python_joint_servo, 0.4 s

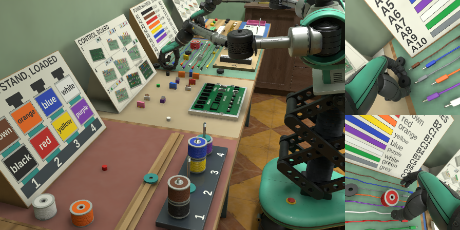R joints 105 54 -88 81 -118 69 -129, 680 -341 890, -1 -1 -100, 94 -33 0, 72, tips 15 4 124, 24 90 125, 6 91 125, -10 40 66, -21 39 60. L joints 96 11 -86 59 52 -65 55, 718 18 819, 0 1 -100, -100 -2 0, 27, tips 15 -24 124, 24 -67 125, 6 -67 125, -10 -40 64, -21 -40 58. Torso joints 156. Base. Camera 210 1590 1436, 26 -84 -47, -95 -30 0
right.servo_j([1.832, 0.948, -1.535, 1.421, -2.061, 1.197, -2.250])
right.gripper.move(0.072)
right.move_thumb(0.015, 0.004, 0.124)
right.move_index(0.024, 0.090, 0.125)
right.move_middle(0.006, 0.091, 0.125)
right.move_ring(-0.010, 0.040, 0.066)
right.move_little(-0.021, 0.039, 0.060)
left.servo_j([1.678, 0.198, -1.492, 1.022, 0.906, -1.139, 0.957])
left.gripper.move(0.027)
left.move_thumb(0.015, -0.024, 0.124)
left.move_index(0.024, -0.067, 0.125)
left.move_middle(0.006, -0.067, 0.125)
left.move_ring(-0.010, -0.040, 0.064)
left.move_little(-0.021, -0.040, 0.058)
torso.move(0.156)
base.move(0.000, 0.000, 0.000)

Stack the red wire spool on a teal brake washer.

right.servo_j([1.831, 0.949, -1.534, 1.421, -2.061, 1.195, -2.249])
right.move_little(-0.021, 0.040, 0.060)
left.servo_j([1.787, 0.206, -1.451, 1.033, 0.997, -1.232, 0.903])
left.gripper.move(0.012)
left.move_thumb(0.016, -0.036, 0.122)
left.move_index(0.023, -0.059, 0.123)
left.move_middle(0.006, -0.059, 0.123)
left.move_ring(-0.010, -0.040, 0.059)
left.move_little(-0.021, -0.040, 0.054)
